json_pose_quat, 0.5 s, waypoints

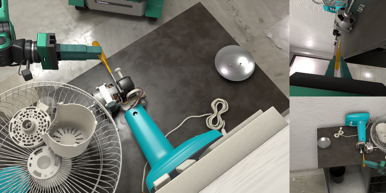R 975 148 32, -23 96 -16, 11 -14 -99, 17. Camera 1404 372 901, -34 -6 -94, -17 98 0
{"arm": {"position": [0.975, 0.148, 0.032], "rotation": [0.647, -0.751, -0.118, 0.055], "gripper": 0.017}}

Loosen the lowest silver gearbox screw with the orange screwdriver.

{"arm": {"position": [0.977, 0.147, 0.031], "rotation": [0.646, -0.750, -0.126, 0.065], "gripper": 0.008}}
